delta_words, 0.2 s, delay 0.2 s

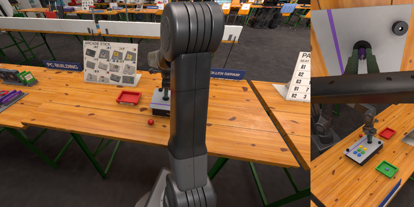R 64 478 611, 0 100 0, 15 0 99, 15. Base. Camera 569, 0 67 74, 100 0 0

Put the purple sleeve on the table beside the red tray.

R left 3 up 46 near 2 close 6 B500500500
